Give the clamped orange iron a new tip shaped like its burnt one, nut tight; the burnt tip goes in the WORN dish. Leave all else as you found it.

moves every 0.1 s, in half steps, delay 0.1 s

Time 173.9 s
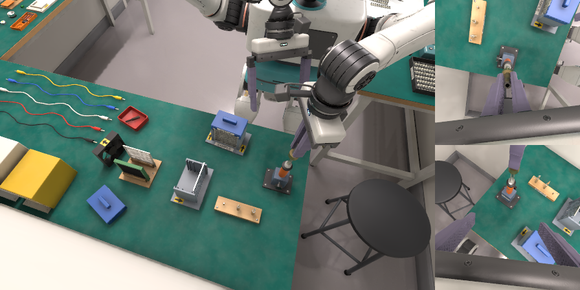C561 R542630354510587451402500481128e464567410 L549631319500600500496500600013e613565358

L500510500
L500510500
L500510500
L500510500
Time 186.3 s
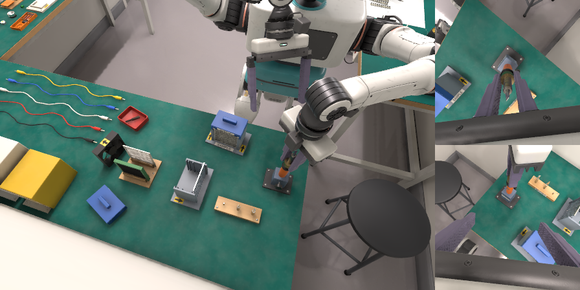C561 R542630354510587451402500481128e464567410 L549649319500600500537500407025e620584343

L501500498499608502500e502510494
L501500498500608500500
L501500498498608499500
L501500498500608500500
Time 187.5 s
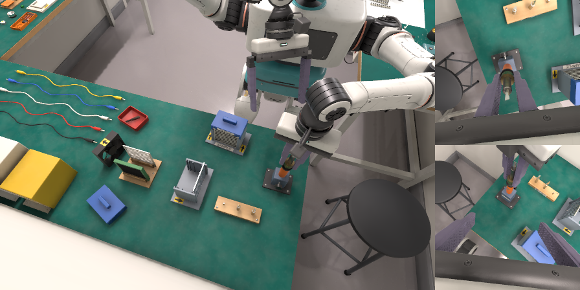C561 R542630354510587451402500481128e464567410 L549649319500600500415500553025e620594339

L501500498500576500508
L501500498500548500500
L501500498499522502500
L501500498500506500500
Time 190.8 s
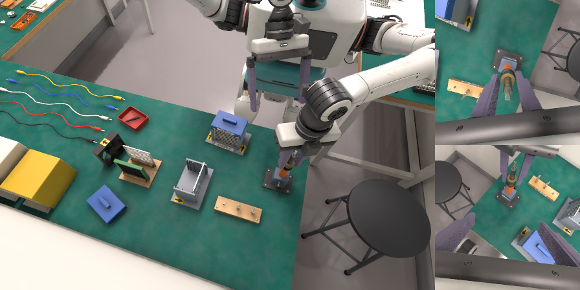C561 R542630354510587451402500481128e464568410 L549650319500600500597500523033e618577347

L500500500500392500500
L500500500500392500500
L500500500500398500467
L500500500500424500500e490480516
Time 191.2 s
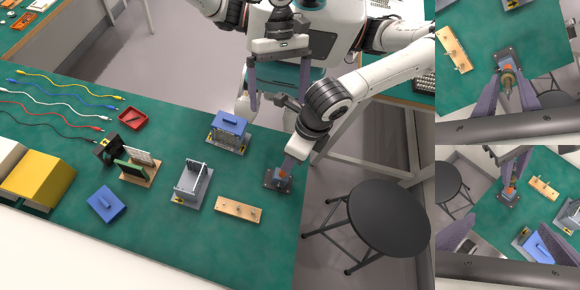C561 R542630354510587451402500481128e464568410 L549650319500600500548500587033e616573351

L500500500500456500500
L500500500500492500500
L500500500500528500500
L500500500500566500500
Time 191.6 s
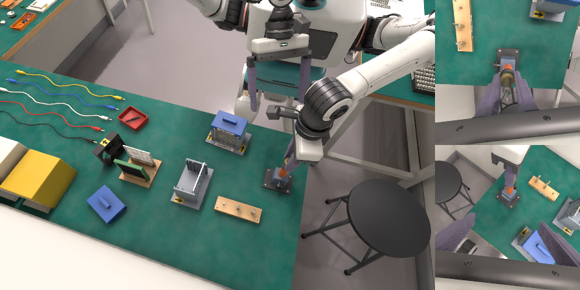C561 R542630354510587451402500481128e464567410 L549650319500600500514500599026e615570353

L500500500500594500500
L500500500500606500500
L500500500500608500500
L500500500500608500500
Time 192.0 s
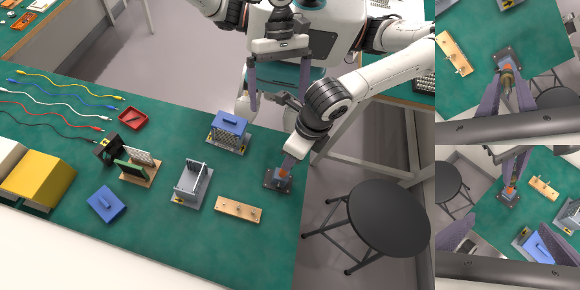C561 R542630354510587451402500481128e464567410 L549650319500600500571500571026e617574349

L500500500500608500500
L500500500500608500500e506518489
L500500500500608500500
L500500500500608500500
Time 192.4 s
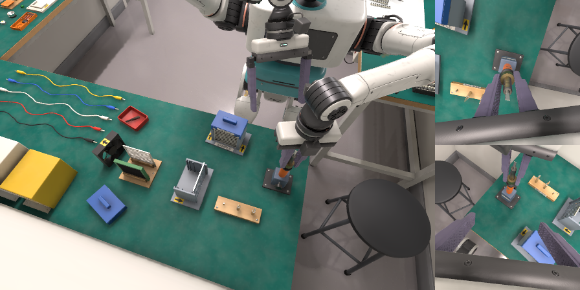C561 R542630354510587451402500481128e464568410 L549650319500600500600500495026e619579346

L500500500500608500500
L500500500500608500500
L500500500500608500500e503514492
L500500500500608500500
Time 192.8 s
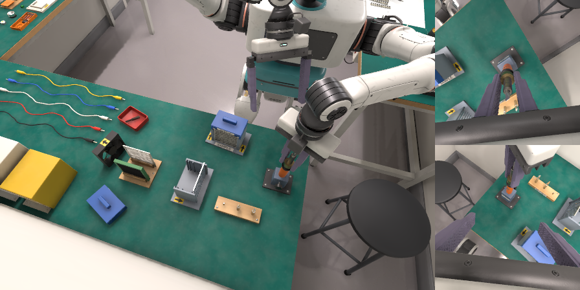C561 R542630354510587451402500481128e464568410 L549650319500600500563500423026e620584343

L501500498500608500500
L503500499500608500500
L501500498500608500500
L501500498498608499500
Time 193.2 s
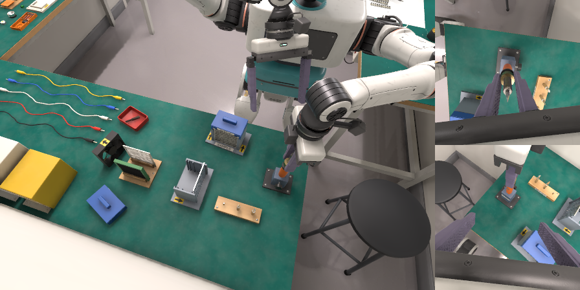C561 R542630354510587451402500481128e464567410 L549650319500600500485500401026e621588341

L501500498498608499500e501510496
L501500498500608500500
L501500498500608500500
L501500498500608500500
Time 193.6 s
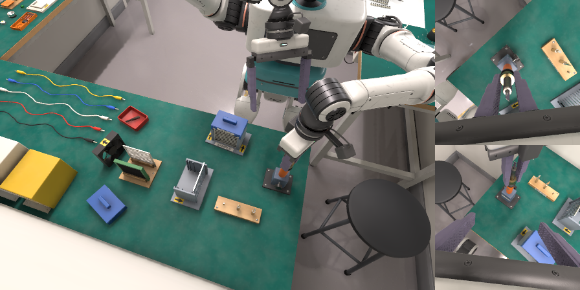C561 R542630354510587451402500481128e464567410 L549650319500600500417500444026e620591340

L501500498500606500500
L501500498500606500500e501508498
L501500498499608502500
L501500498499608502500
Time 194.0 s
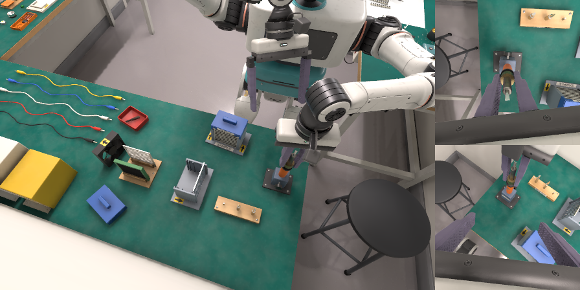C561 R542630354510587451402500481128e464568410 L549650319500600501403500523026e620594339

L501500498500604500510
L501500498500578500507
L501500498499548502500
L501500498499522502500
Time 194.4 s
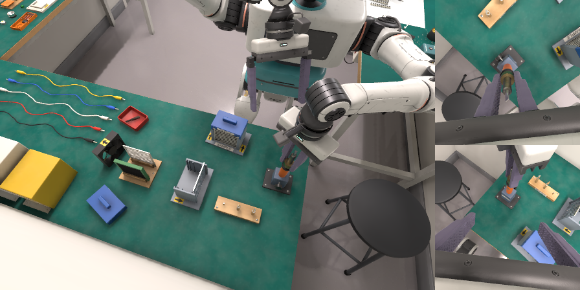C561 R542630354510587451402500481128e464568410 L549650319500600500443500582026e620597338

L497502501500506500500
hold
L500500500
hold
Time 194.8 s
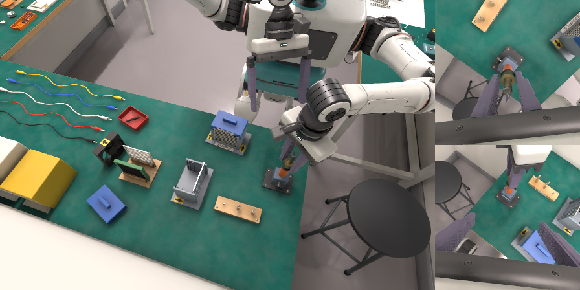C561 R542630354510587451402500481128e464568410 L549650319500600500452500588033e620597338

hold
hold
L500500500500484500500
L500500500500464500500
L500500500500434500500
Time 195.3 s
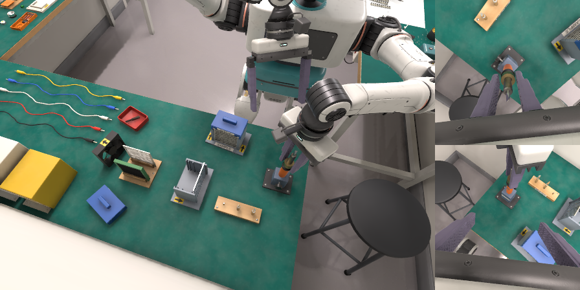C561 R542630354510587451402500481128e464568410 L549650319500600500444500583033e620597338

L500500500500406500500e502484505
L499500502500394500500
L500500500500392500500
L500500500500394500500
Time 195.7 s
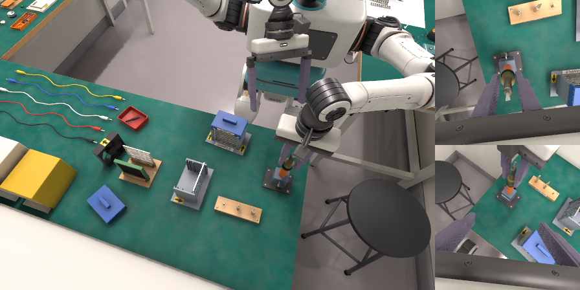C561 R542630354510587451402500481128e464568410 L549650319500600500404500526033e620594339

L500500500500394500500
L500500500500392500500e502482507
L500500500500392500500
L500498500499392502500
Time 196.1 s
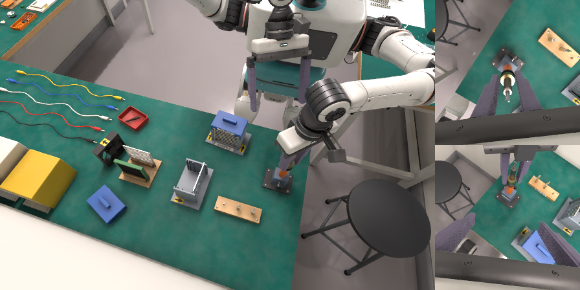C561 R542630354510587451402500481128e464568410 L549650319500600500415500447033e620591340

L500500500499392502500
L500500500502392501500
L499500502502392501500
L500500500500392500500e499478510
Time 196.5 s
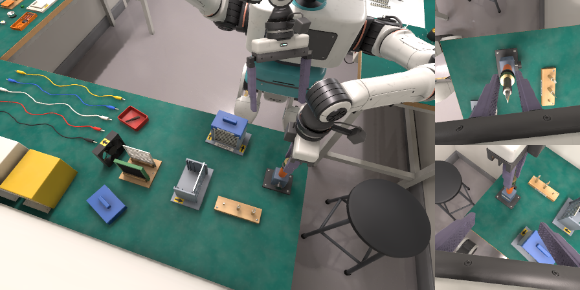C561 R542630354510587451402500481128e464568410 L549650319500600500482500402033e621589341

L500500500500392500500
L500498500500392500500
L500500500500392500500
L500500500500392500500
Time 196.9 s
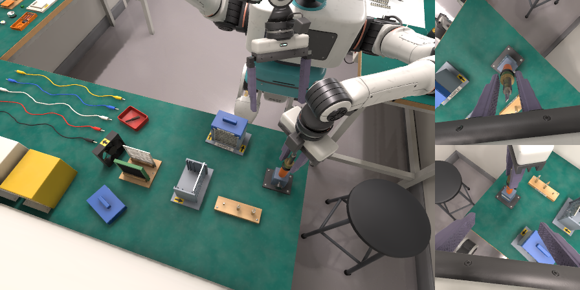C561 R542630354510587451402500481128e464568410 L549650319500600500561500421033e620584343

L500500500500394500500
L500500500500394500500e495476513
L500500500500392500500
L500500500500392500500
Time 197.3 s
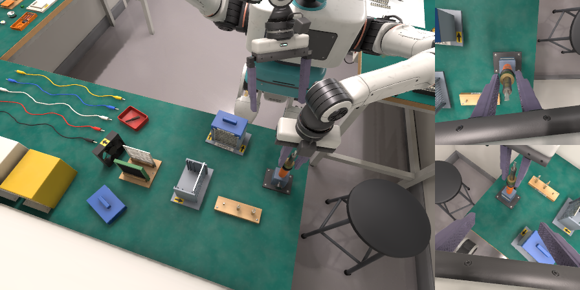C561 R542630354510587451402500481128e464568410 L549650319500600500600500491033e619580345

L500500500500392500500
L500500500500392500500
L500500500500392500500
L500500500500392500500e486474521
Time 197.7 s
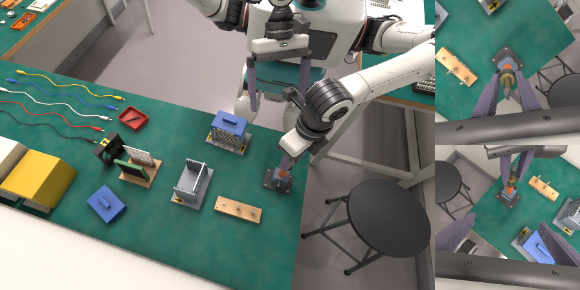C561 R542630354510587451402500481128e464568410 L549650319500600500573500568033e618576348

L500500500500398500467
L500498500500424500500
L500500500500456500500
L500500500500494500500
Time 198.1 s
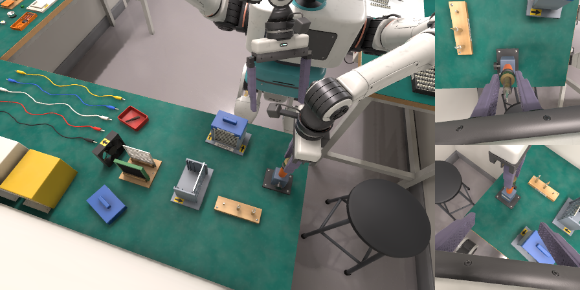C561 R542630354510587451402500481128e464568410 L549650319500600500516500599032e616571352

L498500499500528500500
L498500499500564500500
L500500500500594500500
L500500500500608500500
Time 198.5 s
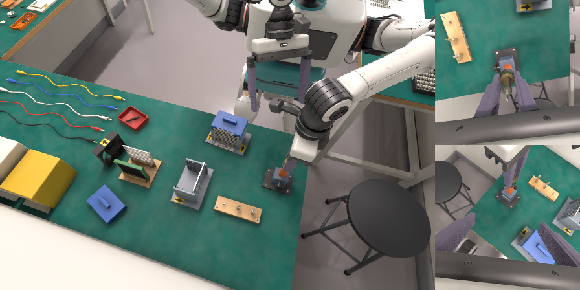C561 R542630354510587451402500481128e464568410 L549650319500600500546500589026e616572351

L500500500500608500500
L500500500500608500500
L500500500500608500500e507518487
L500500500500608500500
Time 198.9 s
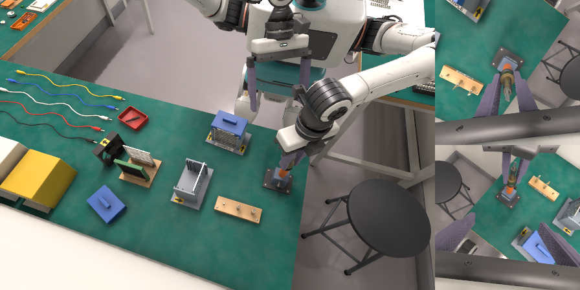C561 R542630354510587451402500481128e464568410 L549650319500600500597500525026e619578347

L500500500500608500500
R500500500 L500500500500608500500
L500500500500608500500
L500500500500608500500e503514492
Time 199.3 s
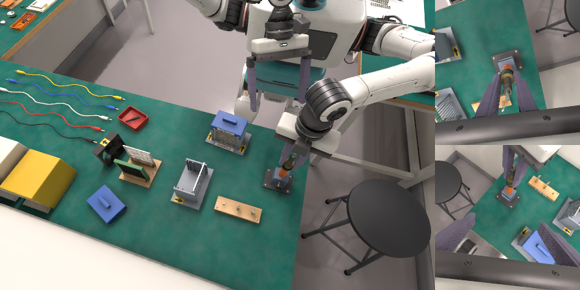C561 R542630354510587451402500481128e464568410 L549650319500600500584500445026e620582344

L502500501500608500500
L502500501500608500500
L503500499500608500500
L503500499500608500500
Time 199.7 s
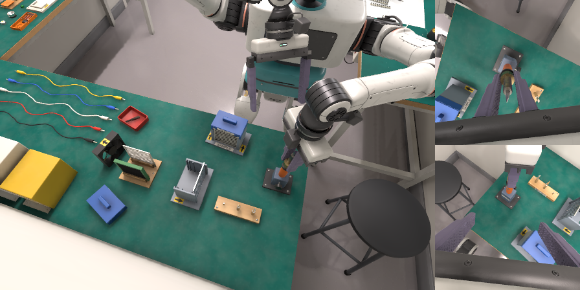C561 R542630354510587451402500481128e464568410 L549650319500600500516500401026e620586342

L503500499500608500500
L501500498498608499500e499510496
L501500498498608499500
L501500498498608499500
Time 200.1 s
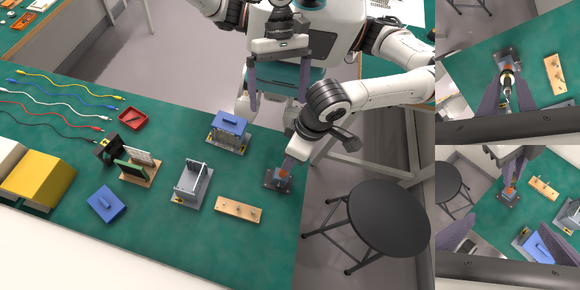C561 R542630354510587451402500481128e464568410 L549650319500600500438500422026e621590340

L501500498500608500500
L501500498500606500500
L501500498500606500500
L501500498500608500500e501506498
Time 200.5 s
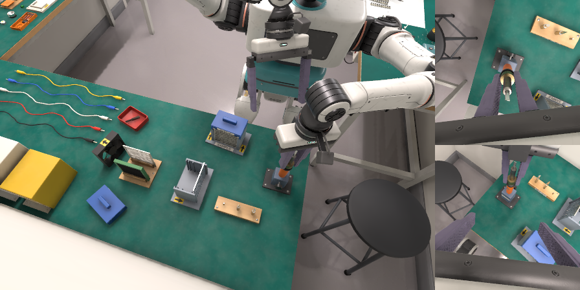C561 R542630354510587451402500481128e464568410 L549650319500600500400500493026e620593339

L501500498499608502500
L501500498499608502500
L501500498500604500510
L501500498500578500507
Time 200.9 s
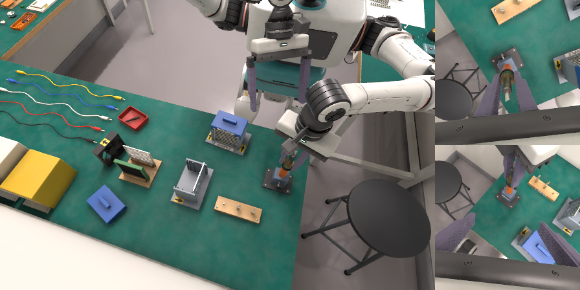C561 R542630354510587451402500481128e464567410 L549650319500600500427500569026e620596338

L501500498499548502500
L501500498499522502500
hold
L501500498500500500500
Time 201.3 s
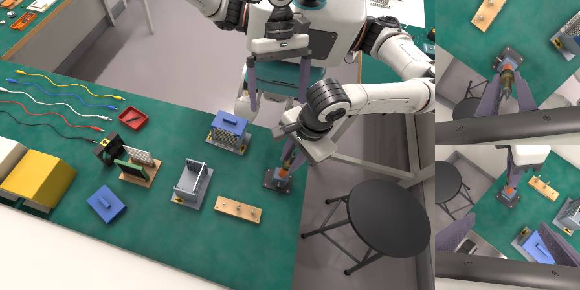C561 R542630354510587451402500481128e464567410 L549650319500600500453500588026e620597338

hold
hold
L497500501
hold
hold
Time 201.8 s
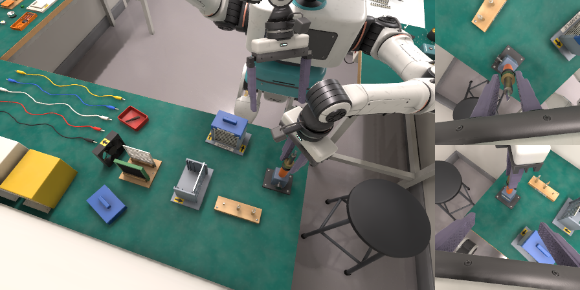C561 R542630354510587451402500481128e464567410 L549650319500600500453500588033e620597338

hold
L500500500500482500500
L500500500500460500500
L500500500500430500500
